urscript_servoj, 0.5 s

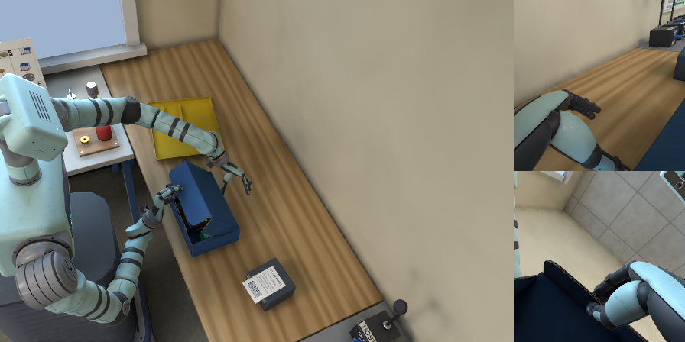R joints 23 4 -66 78 -103 -86 149, 399 85 180, 95 27 17, -17 -2 99, 2, tips 13 35 102, 17 49 105, 4 50 104. L joints 53 39 -55 67 96 -38 28, 600 111 66, -13 -56 -82, -98 22 0, 78, tips 12 5 105, 18 -86 105, 3 -86 106. Torso joints 280. Base. Camera 258 -706 1376, 27 54 -80, 95 -30 12
servoj([0.3958, 0.0772, -1.1529, 1.3592, -1.8003, -1.5015, 2.5966]) # right
rq_move(250) # right
set_thumb([0.013, 0.035, 0.102]) # right
set_index([0.017, 0.049, 0.105]) # right
set_middle([0.004, 0.050, 0.104]) # right
servoj([0.9306, 0.6803, -0.9656, 1.1655, 1.6787, -0.6575, 0.4962]) # left
rq_move(9) # left
set_thumb([0.012, 0.005, 0.105]) # left
set_index([0.018, -0.086, 0.105]) # left
set_middle([0.003, -0.086, 0.106]) # left
set_torso([0.280])
set_base([0.000, 0.000, 0.0000])

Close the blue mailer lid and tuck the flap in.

servoj([0.3533, 0.0871, -1.1522, 1.4170, -1.7279, -1.3919, 2.4986]) # right
rq_move(135) # right
set_thumb([0.013, 0.013, 0.105]) # right
set_index([0.018, 0.071, 0.105]) # right
set_middle([0.004, 0.071, 0.105]) # right
servoj([0.9282, 0.6835, -0.9683, 1.1735, 1.6707, -0.6533, 0.5053]) # left
rq_move(1) # left
set_thumb([0.015, 0.015, 0.102]) # left
set_base([0.000, 0.000, 0.0002])
